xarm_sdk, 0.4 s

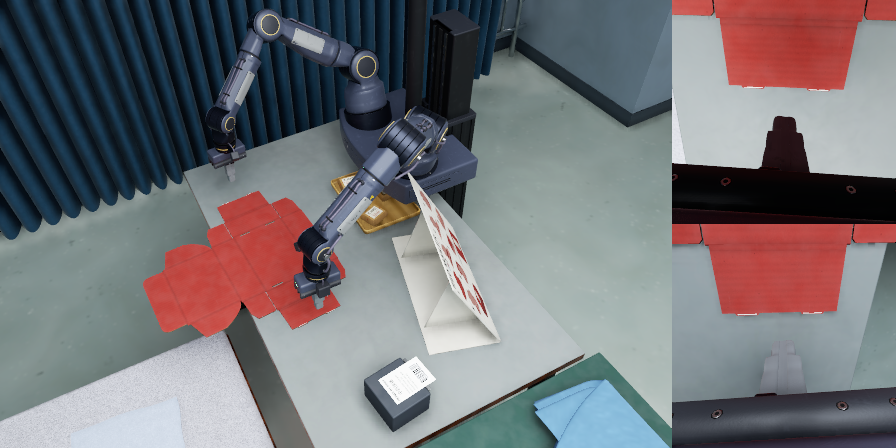R 569 -140 867, 5 1 -100, 99 14 5, 0. L 527 456 867, 5 0 -100, -100 0 -5, 0. Base. Camera 827 1350 2132, -26 -64 -72, -90 43 -6
right.set_servo_cartesian([569.1, -139.8, 867.3, 177.2, -0.1, 98.1])
right.set_gripper_position(0)
left.set_servo_cartesian([527.3, 456.0, 866.9, -177.0, -0.1, -89.8])
left.set_gripper_position(0)
base.move(0.0, 0.0, 0.0)

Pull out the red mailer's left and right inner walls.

right.set_servo_cartesian([569.2, -138.9, 801.1, 176.8, -0.1, 97.6])
right.set_gripper_position(1)
left.set_servo_cartesian([530.9, 452.6, 800.6, -177.2, 0.1, -90.2])
base.move(0.1, 0.0, 0.0)
